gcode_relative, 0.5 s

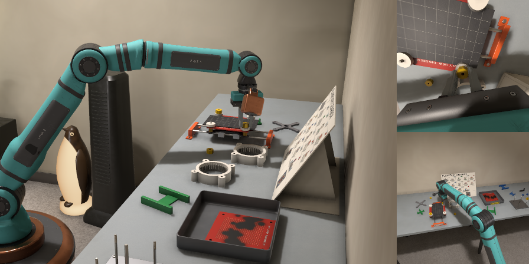R 951 -85 90, 1 -1 -100, 100 -9 1, 24. Base. Camera 358 -1675 687, 23 91 -35, 97 -24 2

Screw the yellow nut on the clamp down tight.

G91 G1 X-0.1 Y0.0 Z-0.3 A0.1 B0.1 C-55.8 S18.4
